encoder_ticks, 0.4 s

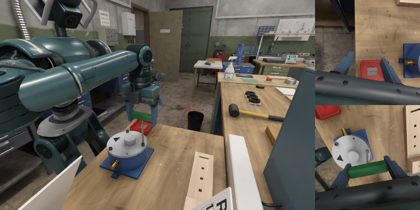R joints 88 49 -79 112 -88 100 -13, 423 -198 194, 0 -1 -100, 97 -25 1, 79. L joints 64 33 -68 122 -126 93 55, 429 65 133, 37 -17 -91, -41 -91 0, 66. Torso joints 439. Base. Camera 545 -623 443, -15 90 -40, 99 16 0
3052,2606,1151,3317,1049,3183,1901,79,2773,2426,1271,3437,618,3108,2673,66,439,0,0,2048

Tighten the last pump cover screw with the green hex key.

3043,2604,1160,3316,1046,3187,1357,70,2773,2427,1271,3437,617,3107,2673,66,439,0,0,2048
